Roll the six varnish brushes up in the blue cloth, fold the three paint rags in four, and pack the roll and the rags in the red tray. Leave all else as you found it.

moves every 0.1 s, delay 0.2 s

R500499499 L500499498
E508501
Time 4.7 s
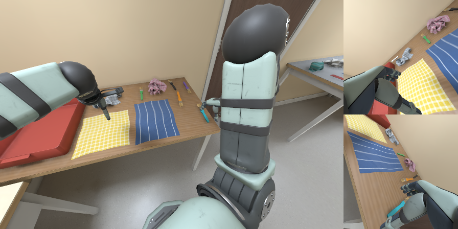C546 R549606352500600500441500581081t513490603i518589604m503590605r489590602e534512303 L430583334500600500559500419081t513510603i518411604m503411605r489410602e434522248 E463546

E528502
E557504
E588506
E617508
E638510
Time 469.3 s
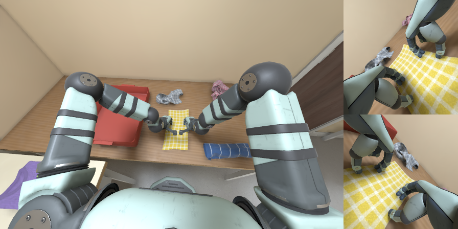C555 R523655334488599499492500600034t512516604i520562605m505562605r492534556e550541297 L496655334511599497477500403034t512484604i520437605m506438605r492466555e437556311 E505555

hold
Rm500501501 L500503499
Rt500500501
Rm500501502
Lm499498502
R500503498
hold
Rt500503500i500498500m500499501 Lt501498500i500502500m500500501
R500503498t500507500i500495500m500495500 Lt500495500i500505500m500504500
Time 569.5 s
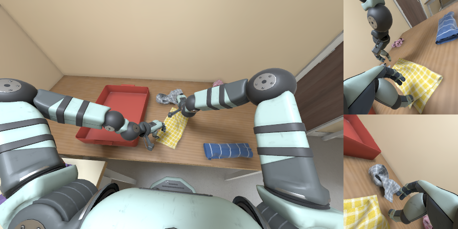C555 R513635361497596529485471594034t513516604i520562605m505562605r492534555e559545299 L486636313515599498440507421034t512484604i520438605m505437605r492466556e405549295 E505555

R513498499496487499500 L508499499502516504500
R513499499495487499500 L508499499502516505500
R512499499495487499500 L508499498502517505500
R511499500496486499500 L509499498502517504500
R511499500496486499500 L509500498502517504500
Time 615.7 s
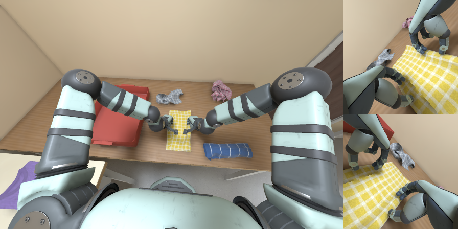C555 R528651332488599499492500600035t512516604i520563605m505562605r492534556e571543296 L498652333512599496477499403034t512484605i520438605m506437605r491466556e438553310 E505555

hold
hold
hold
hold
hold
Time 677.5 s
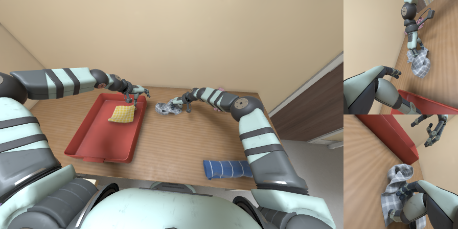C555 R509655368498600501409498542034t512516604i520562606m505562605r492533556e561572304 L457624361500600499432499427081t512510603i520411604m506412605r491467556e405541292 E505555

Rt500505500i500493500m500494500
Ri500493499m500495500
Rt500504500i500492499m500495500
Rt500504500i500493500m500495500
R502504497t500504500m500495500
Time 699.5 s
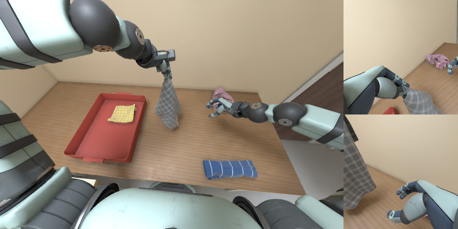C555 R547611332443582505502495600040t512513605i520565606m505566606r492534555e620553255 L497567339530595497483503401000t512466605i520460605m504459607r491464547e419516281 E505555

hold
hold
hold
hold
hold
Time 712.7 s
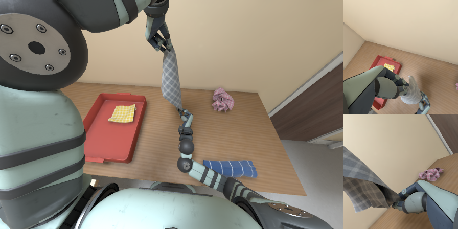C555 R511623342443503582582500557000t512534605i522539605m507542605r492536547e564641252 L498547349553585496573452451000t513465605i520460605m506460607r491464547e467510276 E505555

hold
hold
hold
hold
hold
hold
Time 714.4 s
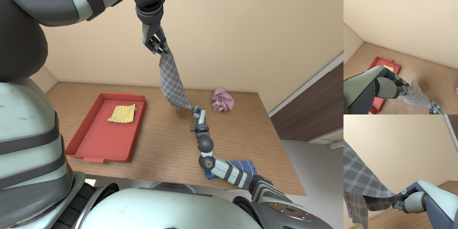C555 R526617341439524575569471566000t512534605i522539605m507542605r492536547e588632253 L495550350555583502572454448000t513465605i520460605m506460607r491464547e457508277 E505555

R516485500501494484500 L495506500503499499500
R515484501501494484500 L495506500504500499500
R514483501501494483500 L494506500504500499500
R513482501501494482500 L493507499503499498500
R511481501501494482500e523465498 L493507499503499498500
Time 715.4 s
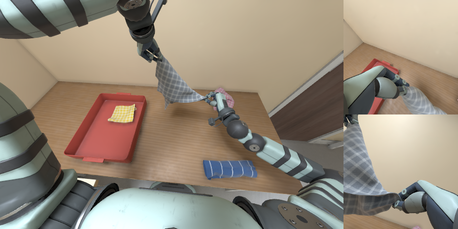C555 R542600344450558564522437574000t512534605i522539605m507542605r492536547e618597253 L490557352558580515572458444000t513465605i520460605m506459607r491464547e439508278 E505555

R499479503501501483500 L492510501506499498500
R497479503502507484500 L493510500508498497500
R495479503502510485500e487491532 L494510499508498497500
R494479502502510485500e482482539 L494510500508499497500
R495480502502509487500e479472543 L495509500507499498500
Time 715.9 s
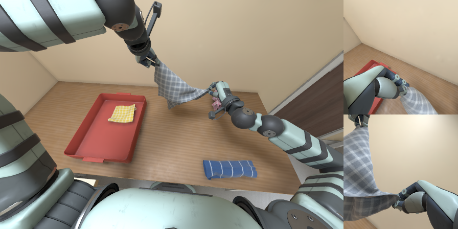C555 R543590346473569567503431573000t512534605i522539605m507541605r492536547e619586259 L487563352561575525571462441000t513465605i520460605m506459607r491464547e430510278 E505555

R496483503501508489500e472465545 L495508500506499498500
R496483503501507490500e466455543 L496507499505499498500
R489486501501503492500e471440527 L497506499504499499500
R490490500500502493500t502523490e476428509 L497504499503499499500
R505491500500505494500e477425494 L498503498503500499500
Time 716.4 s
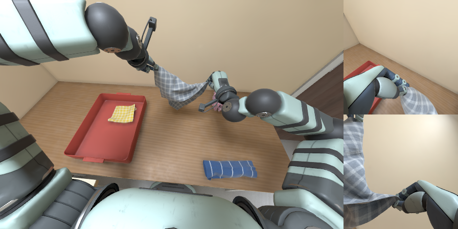C555 R541579348497569572498428569000t513535605i522540605m506539604r492536547e606570281 L485568353563570535571466439000t513465605i520460605m506459607r491464547e424513278 E505555

R507489500501506495500e476437491 L499503498503500499500
R502490500501505496500e474452493 L499503499
R500490502500505495500e470458493 L498504500503499499500
R499483504501507492500e459454491 L497508500505499498500
R497476504502508489500e448454487 L496511500506499498500
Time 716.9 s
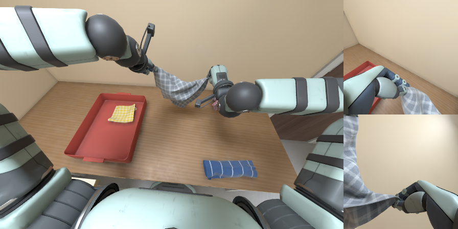C555 R542574349509568573496427568000t513535605i522540605m506539604r492536547e593535281 L484569354564567538571468437000t513465605i520460605m506459607r491464547e422514279 E505555

R494474504503509487500e448462487 L495512500507499498500
R494474505503509487500e453474489 L495512499507499498500
R494475505502509488500e460482490 L496512499506498498500
R494476505502508489500e465487491 L498511500506499498500
R494477504502507490500e466490490 L498510500506499498500
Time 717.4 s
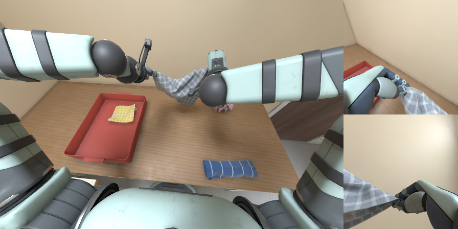C555 R541561353535560572490426566000t513535605i522540605m506539604r492536547e569513274 L482576354565559547571473435000t513465605i520460605m506459607r491464547e419517281 E505555

R494479504502507491500e469492490 L498509500505499498500
R496487501501504494500e481496495 L499506499
L500501498501500500500
hold
R502500499 L502499499
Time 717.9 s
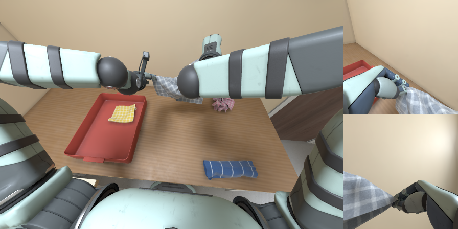C555 R538551355551552569486426566000t513535605i522540605m506539604r492536547e553508269 L481580355566554552572476435000t513465605i520460605m506459607r491464547e419519283 E505555

hold
hold
hold
hold
hold
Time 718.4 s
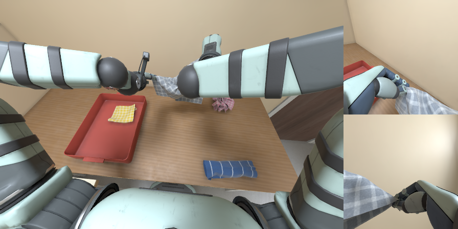C555 R538551355551552569486426566000t513535605i522540605m506539604r492536547e552508269 L481580355566554552572476434000t513465605i520460605m506459607r491464547e418519283 E505555

hold
hold
L510509497502501500500
L519519495505501501500
L524525495506502501500
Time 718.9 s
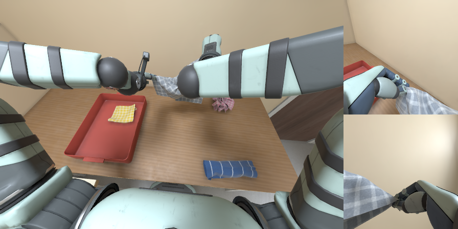C555 R538551355551552569486426566000t513535605i522540605m506539604r492536547e552508269 L481581355566553553572476434000t513465605i520460605m506459607r491464547e418519283 E505555

L526527494506502501500
L526528494506502502500
L525527494506503502500
L523525494506503501500
L520521494505502500500
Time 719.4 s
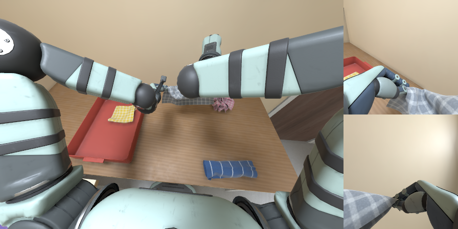C555 R538551355551552569486426566000t513535605i522540605m506539604r492536547e552508269 L494595352567549555569486429000t513465605i520460605m506459607r491464547e436522293 E505555

L512512496
L504503498501500500500
hold
hold
hold
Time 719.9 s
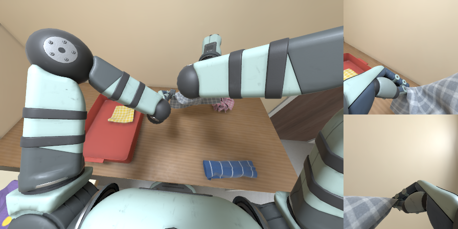C555 R538551355551552569486426566000t513535605i522540605m506539604r492536547e552508269 L501603351568547557567490427000t512465605i520460605m506459607r491464547e451527299 E505555

hold
hold
Li496510495
Lt502486494i498504498m499505495r500501501
Lt500505499i501489501m500489499r500502505
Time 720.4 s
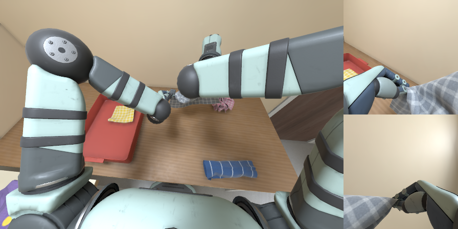C555 R538551355551552569486426566000t513535605i522540605m506539604r492536547e552508269 L501603351568547556568490427000t512465605i520460605m506459607r491464547e451527299 E505555

Lt500520500i500477501m500481499r500501506
Lt499524500i500479500m499478499r500500506
Li499483499m499484499r500501504
Lt500508499i498492499r500501503
Lt500502500i499497500m500498500
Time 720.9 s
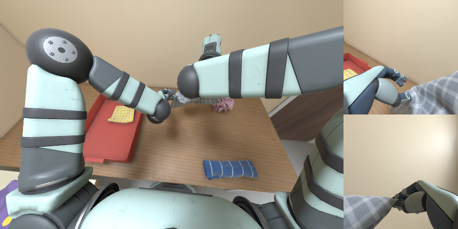C555 R538551355551552569486426566000t513535605i522540605m506539604r492536547e552508269 L501603351568547556568490427031t513483605i521439606m506439606r491465553e451527299 E505555

hold
hold
hold
hold
L499500498
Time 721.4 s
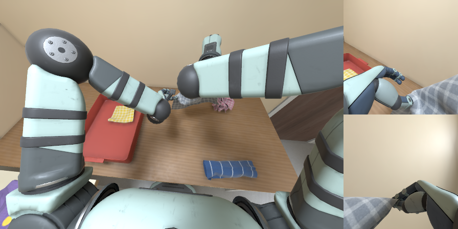C555 R538551355551552569486426566000t513535605i522540605m506539604r492536547e552508269 L501603351568547556568490427040t512487605i520434605m505434605r491466556e451527299 E505555

L495502492502501501500
L490506486504501501500
L489507483505502501500e521502499
L489508482505502502500e532500495
L489508482505502502500e543503492
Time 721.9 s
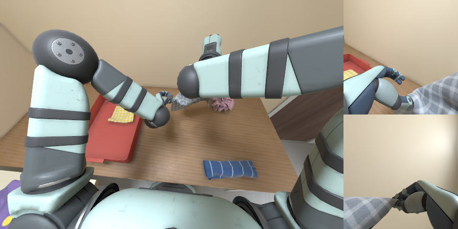C555 R538551355551552569486426566000t513535605i522540605m506539604r492536547e552508269 L498605347568545557567493426040t512487605i520434605m505434605r491466556e453527299 E505555

L490507483505501501500e551509491
L493503489503501500500e536508493
Le512504497
R499500499
hold
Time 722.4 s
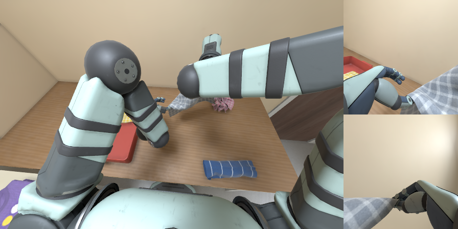C555 R538551355551552569487426566000t513535605i522540605m506539604r492536547e551508269 L493608340570543558564500423040t512487605i520434605m505434605r491466556e474530295 E505555

hold
hold
hold
hold
hold
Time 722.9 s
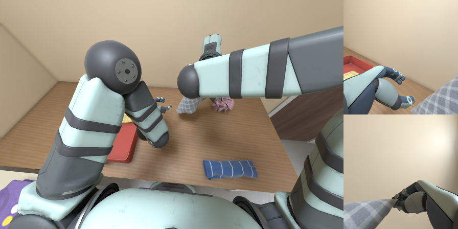C555 R538551355551552569486426566000t513535605i522540605m506539604r492536547e552508269 L493608340570542558564500423040t512487605i520434605m505434605r491466556e474530295 E505555

L499500498
hold
hold
hold
L500500498
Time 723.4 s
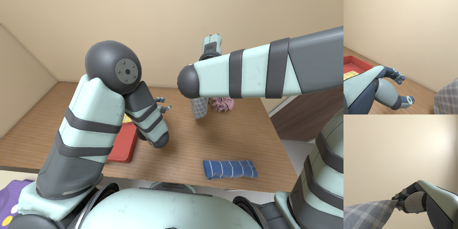C555 R538551355551552569486426566000t513535605i522540605m506539604r492536547e552508269 L493608340570542558564500423040t512487605i520434605m505434605r491466556e474530295 E505555

hold
L500500498
hold
hold
hold
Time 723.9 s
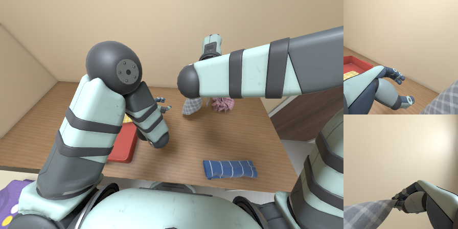C555 R538551355551552569486426566000t513535605i522540605m506539604r492536547e552508269 L493608340570542558564500423040t512487605i520434605m505434605r491466556e475530295 E505555

hold
hold
hold
hold
hold
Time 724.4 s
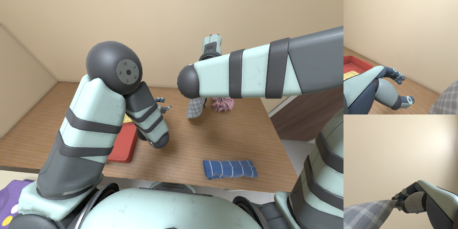C555 R538551355551552569486426566000t513535605i522540605m506539604r492536547e552508269 L493608340570542558564500423040t512487605i520434605m505434605r491466556e475530295 E505555

hold
hold
hold
hold
hold
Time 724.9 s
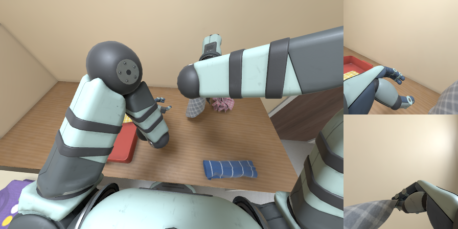C555 R538551355551552569486426566000t513535605i522540605m506539604r492536547e552508269 L493608340570542558564500423040t512487605i520434605m505434605r491466556e475530295 E505555

hold
hold
hold
hold
hold
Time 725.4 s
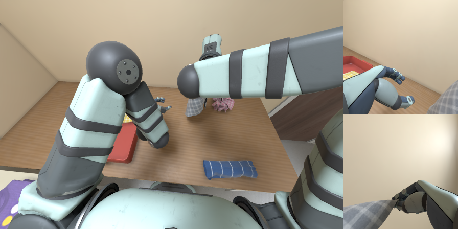C555 R538551355551552569486426566000t513535605i522540605m506539604r492536547e552508269 L493608340570542558564500423040t512487605i520434605m505434605r491466556e475530295 E505555

hold
hold
hold
hold
hold
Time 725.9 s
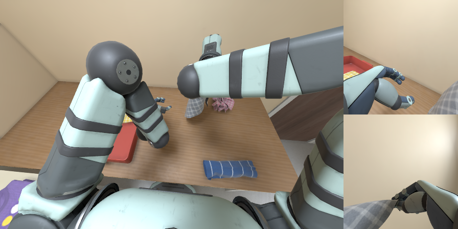C555 R538551355551552569486426566000t513535605i522540605m506539604r492536547e552508269 L493608340570542558564500423040t512487605i520434605m505434605r491466556e475530295 E505555

hold
hold
hold
hold
hold
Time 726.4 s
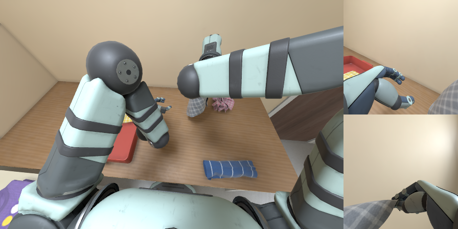C555 R538551355551552569486426566000t513535605i522540605m506539604r492536547e552508269 L493608340570542558564500423040t512487605i520434605m505434605r491466556e475530295 E505555

hold
hold
hold
hold
hold
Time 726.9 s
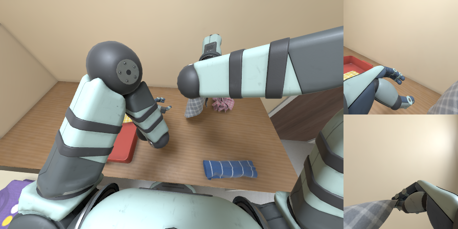C555 R538551355551552569486426566000t513535605i522540605m506539604r492536547e552508269 L493608340570542558564500423040t512487605i520434605m505434605r491466556e475530295 E505555

hold
hold
hold
hold
hold
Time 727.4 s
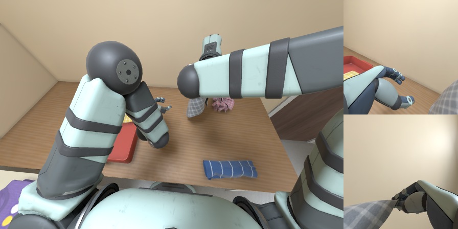C555 R538551355551552569486426566000t513535605i522540605m506539604r492536547e552508269 L493608340570542558564500423040t512487605i520434605m505434605r491466556e475530295 E505555

hold
hold
hold
hold
hold
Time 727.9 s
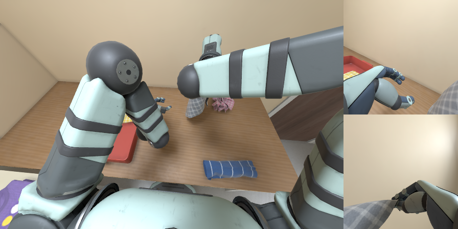C555 R538551355551552569486426566000t513535605i522540605m506539604r492536547e552508269 L493608340570542558564500423040t512487605i520434605m505434605r491466556e475530295 E505555

hold
hold
hold
hold
hold
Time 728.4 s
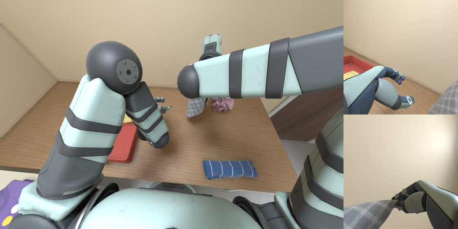C555 R538551355551552569486426566000t513535605i522540605m506539604r492536547e552508269 L493608340570542558564500423040t512487605i520434605m505434605r491466556e475530295 E505555

hold
hold
hold
hold
hold
hold
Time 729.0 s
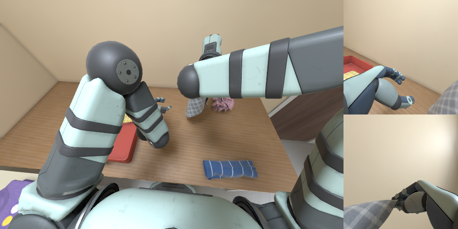C555 R538551355551552569486426566000t513535605i522540605m506539604r492536547e552508269 L493608340570542558564500423040t512487605i520434605m505434605r491466556e475530295 E505555

hold
hold
hold
hold
R501499499500503502500
R503499498500505505500e490499498
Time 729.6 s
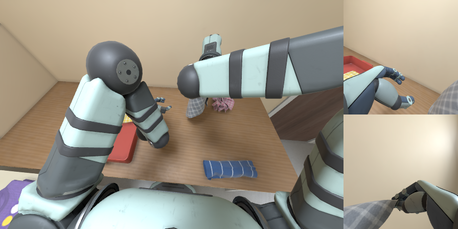C555 R538551355551552569486426566000t513535605i522540605m506539604r492536547e552508269 L493608340570542558564500423040t512487605i520434605m505434605r491466556e475530295 E505555

R503499498499506506500e486497494
R504498498499507506500e485498493
R504499498499507506500e484499494
R504499498499508507500e484499494
R504499498499508508500e485499495
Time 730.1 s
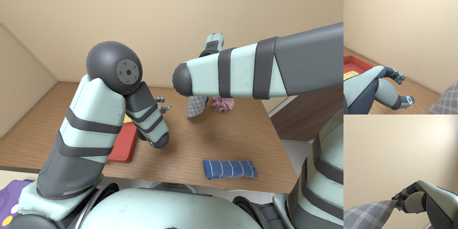C555 R540551355553557563500426567000t514535605i522540605m506539604r492536547e547507267 L493608340570542558564500423040t512487605i520434605m505434605r491466556e475530295 E505555

R505498498500508507500e486500495
R505499498500509507500e487501496
R505499498499509508500e491502499
R505498498499509509500e496502502
R506498498499509508500e494502501
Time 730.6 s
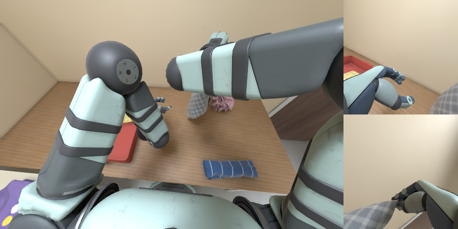C555 R543551354553565554521428566000t514535605i522540605m506539604r492536547e539506263 L493608340570542558564500423040t512487605i520434605m505434605r491466556e475530295 E505555

R507499498499509508500e491502500
R506499498499509508500e493502502
R506499498499509509500e496503504
R506499498499509509500e495504503
R506499498499509508500e492504502
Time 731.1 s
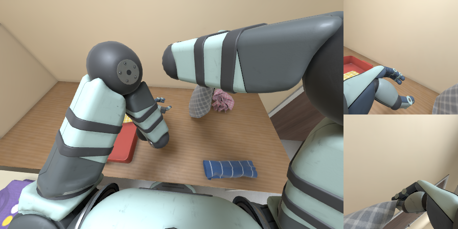C555 R546551353550575543544435562000t514535605i522540605m506539604r492536547e536507263 L493608340570542558564500423040t512487605i520434605m505434605r491466556e475530295 E505555

R506498498500509508500
R506498498500509508500
R506499498499509508500
R506499498499509508500e495504505
R506499498499508508500e492504503
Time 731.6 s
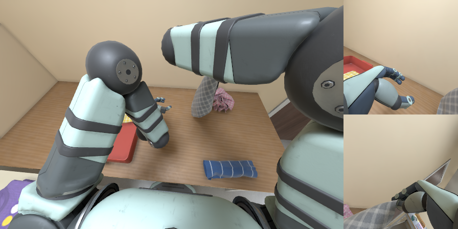C555 R549551353544583534564444553000t514535605i522540605m506539604r492536547e534508264 L493608340570542558564500423040t512487605i520434605m505434605r491466556e475530295 E505555

R505498498499508507500
R505498497499508507500
R505499498500507507500
R505499498500507506500
R505499498499507505500e503506511
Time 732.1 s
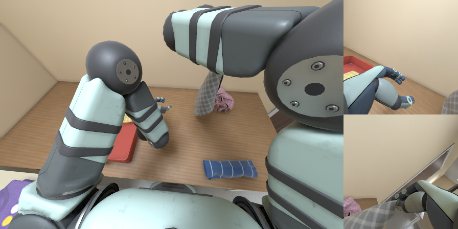C555 R552551352536589526578455543000t514535605i522540605m506539604r492536547e531510266 L493608340570542558564500423040t512487605i520434605m505434605r491466556e475530295 E505555

R504499498499506505500e505506511
hold
R501500498500501501500
R500499498
hold
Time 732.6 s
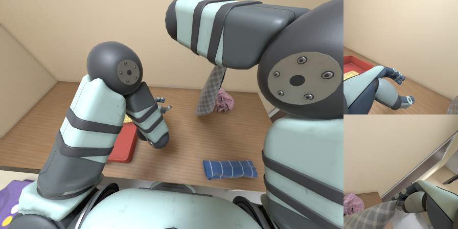C555 R553551351531592522585463536000t514535605i522540605m506539604r492536547e533512270 L493608340570542558564500423040t512487605i520434605m505434605r491466556e475530294 E505555

hold
hold
hold
hold
hold
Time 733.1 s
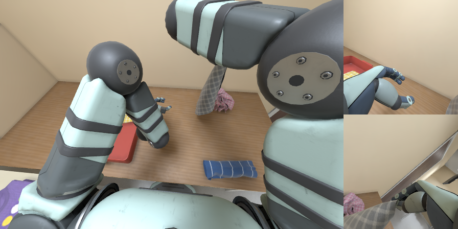C555 R554551351531592522586463536000t514535605i522540605m506539604r492536547e533512270 L493608340570542558564500423040t512487605i520434605m505434605r491466556e475530295 E505555

hold
hold
hold
hold
hold
